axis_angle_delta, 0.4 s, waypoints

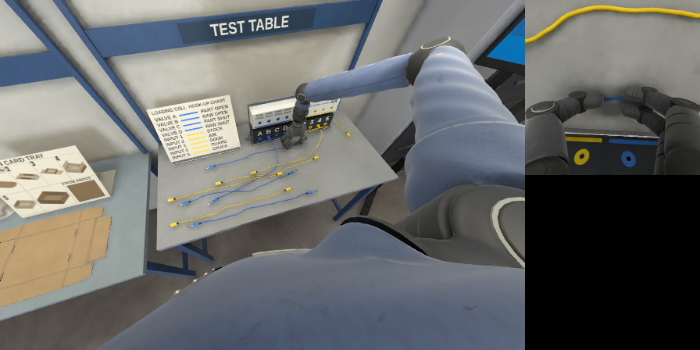R 785 -429 5, 3 0 -100, 0 100 0, 26, tips 0 -25 158, 15 24 160, -15 24 160. Base. Head -17 57. Camera 125 -28 840, 51 -15 -85, -29 -96 0

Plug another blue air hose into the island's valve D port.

position: -3.1 0.0 0.0; rotation: 0.80 0.36 -0.48 0.1; gripper: 2.7; thumb: 0.0 0.0 0.0; index: 0.0 0.0 0.0; middle: 0.0 0.0 0.0
base: 0.0 0.0 0.0
head: 0.1 -0.1
